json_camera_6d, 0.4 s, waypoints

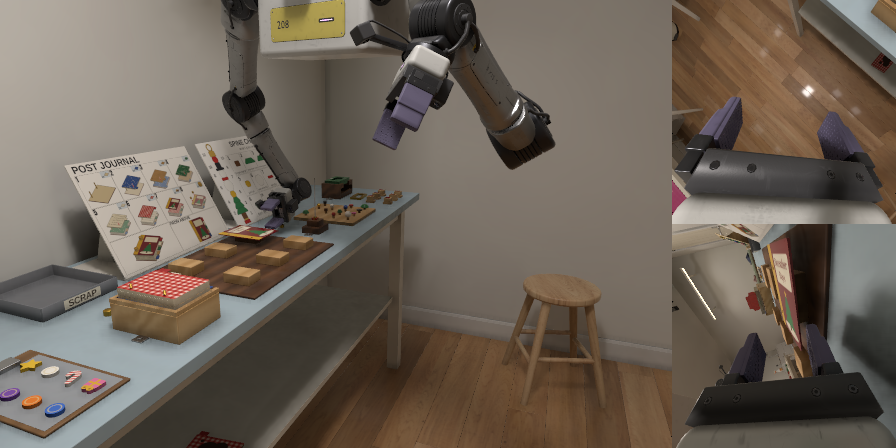R -199 -22 1543, -41 50 -76, 13 86 49, 52. L 84 -134 717, -40 90 -14, -15 9 98, 94. Base. Camera 443, -1 -96 -26
{"right": {"position": [-0.199, -0.022, 1.543], "rotation": [-0.902, -0.107, 0.417, 0.125, 0.861, 0.493], "gripper": 0.052}, "left": {"position": [0.084, -0.134, 0.717], "rotation": [-0.904, -0.416, -0.101, -0.151, 0.091, 0.984], "gripper": 0.094}, "base": [0.000, 0.000, 0.000]}

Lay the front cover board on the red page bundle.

{"right": {"position": [-0.218, 0.000, 1.509], "rotation": [-0.902, -0.108, 0.418, 0.125, 0.862, 0.492], "gripper": 0.052}, "left": {"position": [0.084, -0.134, 0.716], "rotation": [-0.904, -0.416, -0.100, -0.151, 0.091, 0.984], "gripper": 0.094}, "base": [0.000, 0.000, 0.000]}
